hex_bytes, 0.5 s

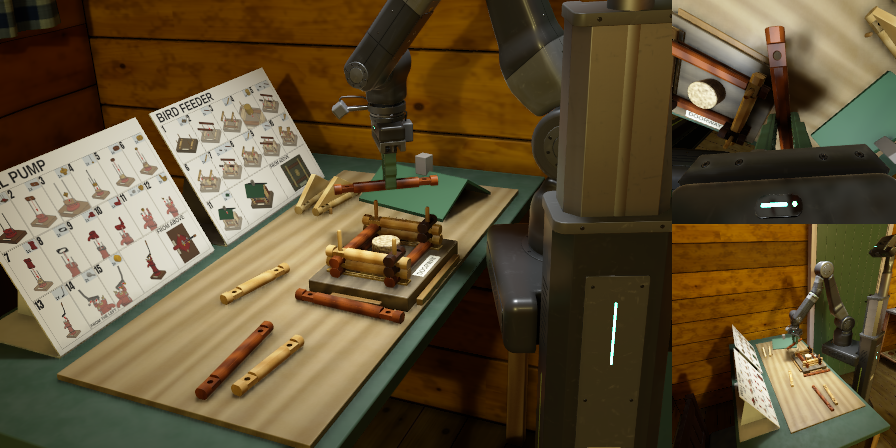R 70 533 1464, 0 100 0, -10 0 99, 19. Base. Camera 669, -2 39 92, 100 6 0

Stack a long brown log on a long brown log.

93064166580480635BDCA800800800
